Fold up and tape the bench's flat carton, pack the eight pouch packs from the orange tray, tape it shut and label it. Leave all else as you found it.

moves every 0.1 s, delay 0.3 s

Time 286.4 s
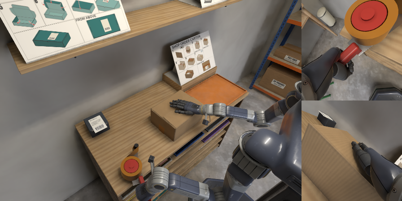C545 R550713430464591520420459543029t555604574i527643596m504654602r482646596l460624584e664703416 L498731324529595514594469516000t510449614i519465599m505465571r491470568l482471578e577709308

Ri499498503 L494466523503516521500
L494472530503518524500
Rt504498501m501496505 L495477533503518525500
Rt499500502 L495480533504517525500
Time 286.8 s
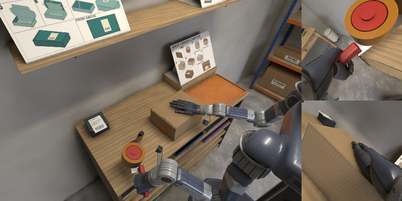C545 R550714430464591520420458543030t555604574i527644596m504654601r482646596l460624584e664704416 L495710328510599511599490500000t510449614i519465599m505465571r491470568l482471578e571707304

Rt504498501m501495505r500499502 L495482532504517525500
Rt501499501 L495482532504518525500
Rt500499501i500497503m500496504 L495480534503519526500
Rt501499501m500496505 L496477536503518526500
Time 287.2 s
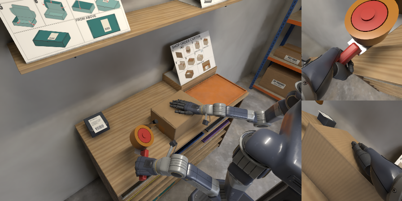C545 R550713430463591520420458543030t556604574i527644596m504654601r482645597l460624584e664704416 L490701342478596515593526473000t510449614i519465599m505465571r491470568l482471578e580710310

R502506499r500499501 L500475537502517523500
Rm500495505 L503472538502515520500
Rt501499501m500496504r500499500 L506466541501514519500
Rt500499501m500495505r500500499 L509461544500514519500
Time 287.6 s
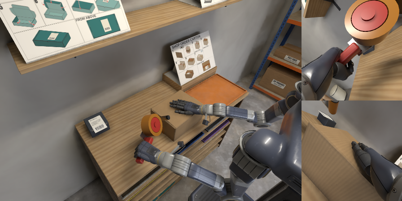C545 R550713430463591520420458543030t556603574i527644597m505654602r482645597l460624584e664704416 L487692358449582527566557451000t510449614i519465599m505465571r491470568l482471578e589710318

Rr500499501 L511458546499515520500
Rr500498502 L511457547499515520500
Rr500499501 L510457548499515519500
Rt495501502r500499501 L510457548499515519500
